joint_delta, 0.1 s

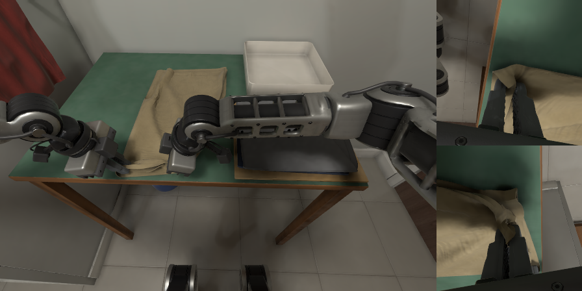R joints 71 11 -92 101 -120 62 2, 375 116 806, 15 43 -89, -99 1 -16, 3. L joints 97 70 -122 123 -99 51 -38, 367 236 802, 14 -26 -95, 99 -1 15, 10. Torso joints 355. Base. Head 0 53. Camera 114 0 1220, 61 0 -79, 0 -100 0

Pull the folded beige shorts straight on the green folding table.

R496499495511493506514497 L485509512510489505506495 B500500500 E501499
